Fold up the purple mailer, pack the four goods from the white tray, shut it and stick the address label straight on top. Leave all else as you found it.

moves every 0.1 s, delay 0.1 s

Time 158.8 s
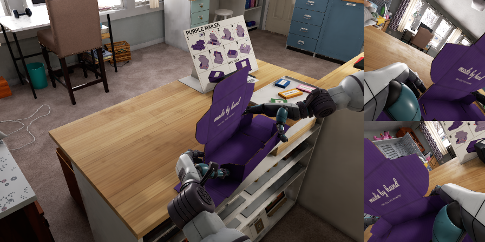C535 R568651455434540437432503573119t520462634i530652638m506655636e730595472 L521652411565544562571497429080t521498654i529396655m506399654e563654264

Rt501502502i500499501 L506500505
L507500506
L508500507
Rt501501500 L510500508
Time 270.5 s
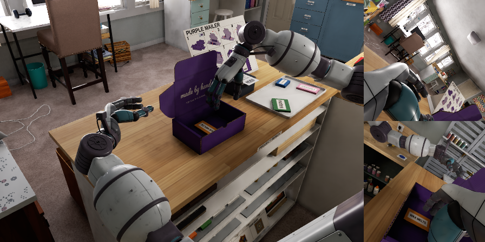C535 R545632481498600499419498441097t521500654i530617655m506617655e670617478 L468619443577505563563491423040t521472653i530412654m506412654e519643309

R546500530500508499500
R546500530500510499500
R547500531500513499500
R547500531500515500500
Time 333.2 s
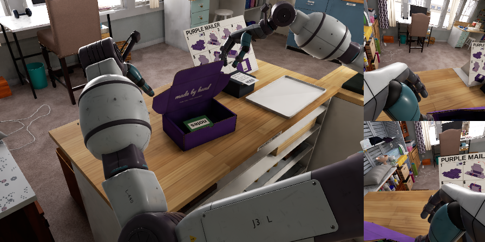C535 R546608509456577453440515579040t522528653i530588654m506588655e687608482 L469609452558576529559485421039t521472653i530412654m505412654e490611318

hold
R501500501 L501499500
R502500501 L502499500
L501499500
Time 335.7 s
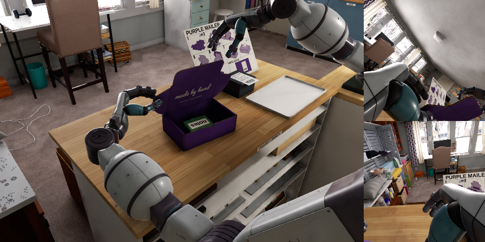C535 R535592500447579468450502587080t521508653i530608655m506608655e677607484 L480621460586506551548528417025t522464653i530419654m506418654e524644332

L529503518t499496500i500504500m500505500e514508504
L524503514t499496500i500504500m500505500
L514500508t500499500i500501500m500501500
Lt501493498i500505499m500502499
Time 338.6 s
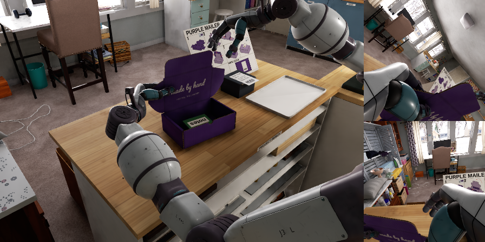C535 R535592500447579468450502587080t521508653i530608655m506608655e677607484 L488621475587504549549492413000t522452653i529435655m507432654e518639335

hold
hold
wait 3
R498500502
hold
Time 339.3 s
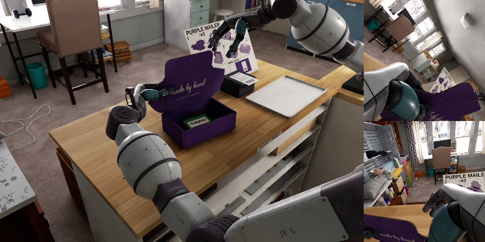C535 R535592500447579468450502587080t521508653i530608655m506608655e677607484 L488621475587505549549492413000t522452653i529435655m507432654e518639335

hold
hold
L500503500t501488496i500508497m500504498
L500501500500499500500t501500500i500501500m500501500
L499500499501495501500t500501500i500499500m500499500
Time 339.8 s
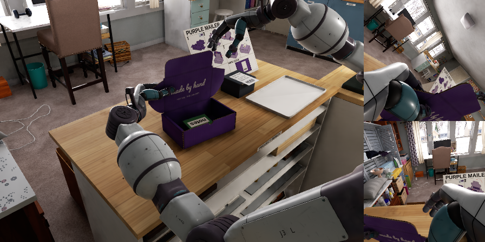C535 R535592500447579468450502587080t521508653i530608655m506608655e677607484 L488621475587505550550492414000t522453653i529435655m507432654e519639334

L499499497502492502500t500499500m500500499
L500500497498493499500m500499500
L500501498493497495500t500499499i500499500
L500502499491499494500t501503499i500496500m500497500
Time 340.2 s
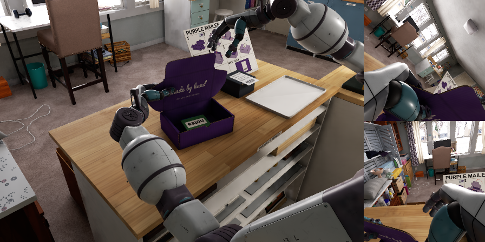C535 R535592500447579468450502587080t521508653i530608655m506608655e677607484 L487621474582505557557490419002t521455654i529434655m507430655e521642330

L500503499491499493500t501500499i500497500m500500499
L500504499490499493500t501503499i500495500m500496499
R498500497 L501504499489499493500t501506499i500492500m500493499
R487496480 L501503499489499493500t500511499i501489500m499489499
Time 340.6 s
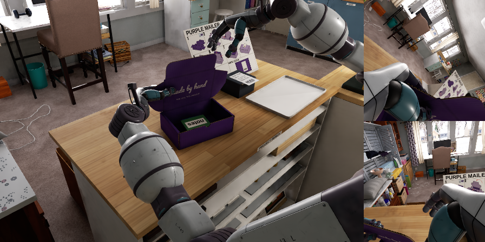C535 R535592500447579468450502587080t521508653i530608655m506608655e677607484 L488622474582505557556470423013t522459652i529428654m507425654e516639327

R474494463 L500503498490500493500t500504500i501496500m499496500
R466494458 L499504498489500492500t499502501i501497500m500498501
R464496460 L499507498487499491500t500503501i500495500m500497501
R464498467e460501497 L500506499486499491500t500507500i500491500m500493500
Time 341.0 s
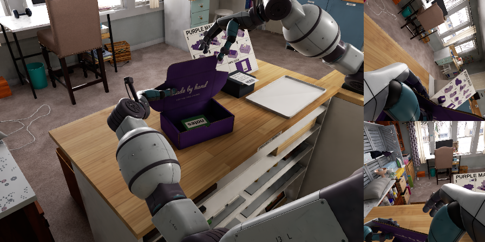C535 R522589484447579468450502587080t521508653i530608655m506608655e662609483 L488624473582504557552451430026t522465653i530420654m506418654e512636325

R463500472 L500504500486499491500t500501500i500497500m500499500
R463502474 L500505501487500492500t500503500i500497500m500498500
R462503473 L499506501489500493500t500502500i500498500m500498500
R461502474 L499506500490500494500t500506500i500494500m500493500
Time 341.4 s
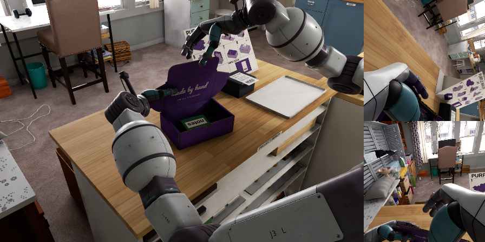C535 R506589472448579468450502587080t521508653i530608655m506608655e644610480 L488626474582504557545433441037t521471653i530415654m506414654e508632326

R464502475e464498491 L499506500490500495500t500502500i500498500m499496500
R478501485 L499506500491500495500t501504500i500496500m499495500
R493500495 L500506500492500495500m499497500
L501505501493500496500t501506500i500494500m499494499
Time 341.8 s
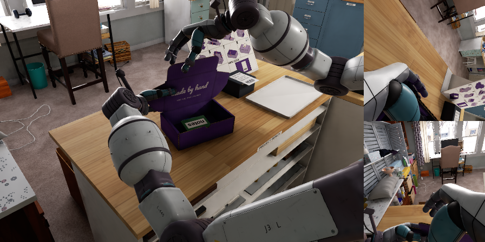C535 R496590465448579468450502587080t521508653i530608655m506608655e635609477 L487628473582504557540424449047t521477653i530410655m506407655e506629328

L501504501494500496500t501503500i500497500m499496499e494493502
L500504500494500496500t501506500i500495500m499494500
R499500500 L499505500494500497500t501508500i500494500m499492500
L499505500495500497500t502511500i500491500m499489500
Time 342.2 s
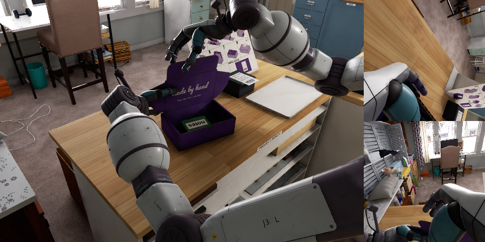C535 R496590465447579468450502587080t521508653i530608655m506608655e635609477 L487630474582505557535417457063t521485653i530403655m506399654e503627329

R501500499 L500504500495500497500t501509500m499491500
R506502492 Lt501506500
R511505483 Lm500498500
R513508479 Lt499496500m500502500
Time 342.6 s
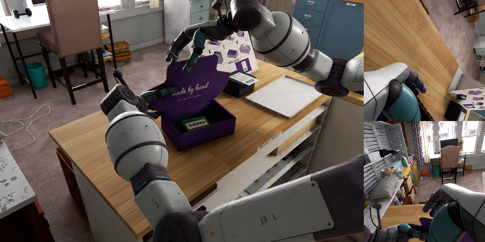C535 R499591461447579468450502587080t521508653i530608655m506608655e636611476 L487631474582505557533414460079t522494653i530397655m505391654e503626330

R512509479 L500500500t499494500m500505500
R511513481
R510517483 Lm500505500
R508523487 Lt504496501i500502500m500501500
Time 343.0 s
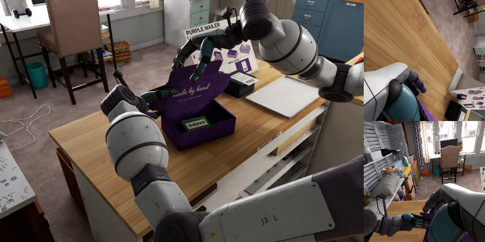C535 R504595453447579469450501587082t521508653i530608655m507612655e640616474 L487631473582505557533415459079t515494652i530397655m506392654e503626329

R505526490m499495500e511511495 Lt506488501i500506500m500503500
R502529494m498492500 Lt508481500i500510499m499506499
R499531499m497489500 Lt511475500i500512499m498508499
R495533504m497486500 Lt512478500i500507499
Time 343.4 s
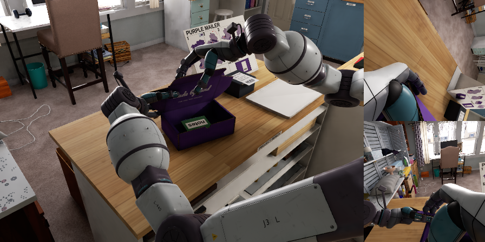C535 R505603451445579471450498587085t521507653i530608655m509618654e644620472 L487631473582504557534416457071t507490651i530407654m508390655e504627329

R493533507m496483500 Lt514481501m498510499
R495527505m496483501 Lt515487502i500499501
Rm494486502 Lt515492503i500496501m496510500
Rm492488503 Lt516494503i500495501m495510500
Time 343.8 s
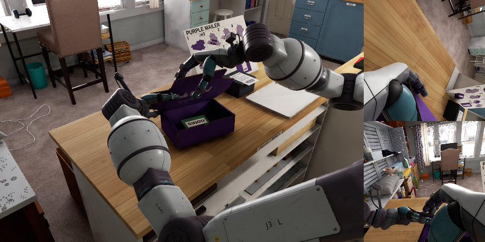C535 R504607454444578472450495587080t521507653i530609655m511608652e646622471 L487631473582503558535418455069t505487651i530408654m511388655e504628328

Lt517495502i500496500m494509499
Rm491491504 Lt517495502i500497500m494509499
R497520500
R497518500m491493504
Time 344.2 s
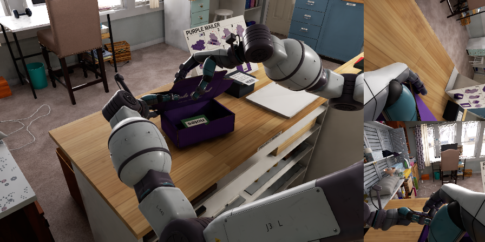C535 R504607454444578472450495586079t521508653i530608655m509606653e646622471 L487631473581503558535419454072t504488650i530404654m512388655e505628328

R497510500m492494503
R497501501m492495503
R493495505493502495500m492495502e486491504
R490491509494503496500e483488504 Lm496507500
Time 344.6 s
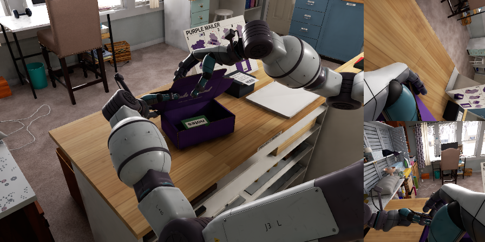C535 R503604454445579471450497587080t521508653i530608655m504607656e643620473 L487631473581503558535418456072t507490651i530404654m509391654e504628328

R489489511495504497500m496494500e482489503
R489487511496505498500e482489502 Lt511494502i500499500
R488484511498505499500m501495499 Lm499503500
R489480509499504500500m502496498 Lt506496501i500498500
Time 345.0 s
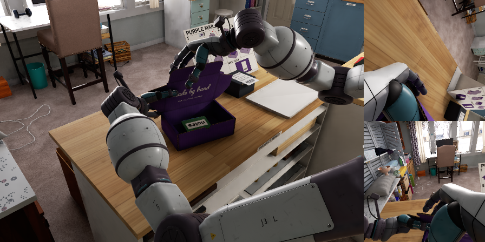C535 R498598459445579472456501590079t521508653i530608655m500605656e636615474 L487631474582504557534415459070t517488653i530403654m507394655e503627329

R495480502499503499500m502498498 Li500495500
R500482495m502501499
R502489495500501500500m504505500
Rm504505500
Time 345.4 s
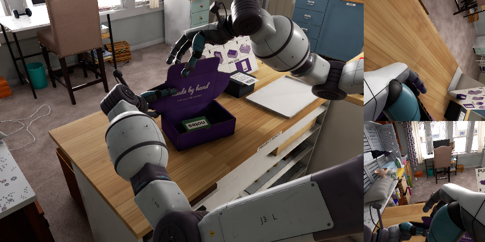C535 R497590459445579473458502591079t521508653i530608655m503605655e631612474 L487631474582505557533415460070t520487653i530398654m507394655e503626330

R500501500 Li500499500
hold
hold
hold
R501502499
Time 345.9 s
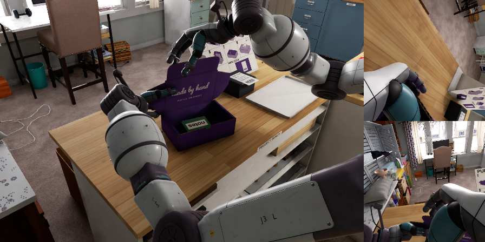C535 R497590459445579473459502591080t521508653i530608655m506608655e631612474 L487631474582505557533415460071t520487653i530398654m507394655e503626330

hold
hold
hold
R503505493
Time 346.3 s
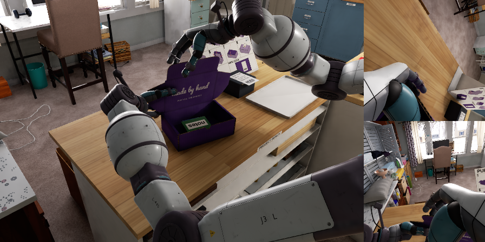C535 R497590459445579473459502591080t521508653i530608655m506608655e632612474 L487631474582505557533415460071t520487653i530398654m507394655e503626330

R506508486 Lt501499500
R508509482
R508509482
R507511483e505506497 Lt504497500i500505500
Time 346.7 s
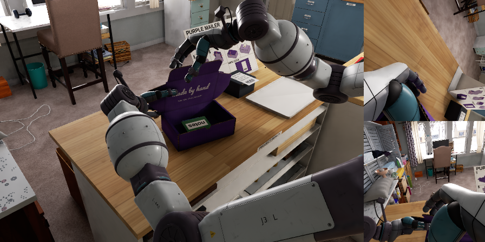C535 R500593452444579473459501591082t521508653i530608655m506611655e633616472 L487631473582505557533415459072t516488653i530398654m507395655e503626329

R507513485m500496500 Lt505496500m499502499
R507515485m499494500 Lt507495501
R506516486 Lt508496501
R503511491m498491500
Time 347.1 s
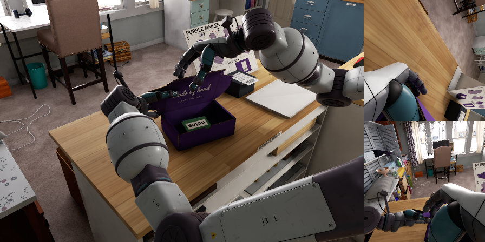C535 R503598446444579474459501591083t521508653i530608655m507614655e636619471 L487631473582504557533415458070t512489652i530402654m507395654e503627329

R501506496m498490500 Lt509496501
Rm499489499 Li500499500
Rm499490499 Lt509497501
hold
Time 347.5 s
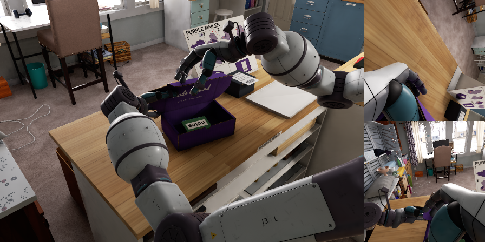C535 R504599445444579474458501591080t521508653i530608655m506609654e636619470 L487631473582504557533415458070t513489652i530402654m507395654e503627329

Lm499501500
hold
Rm499496500
hold
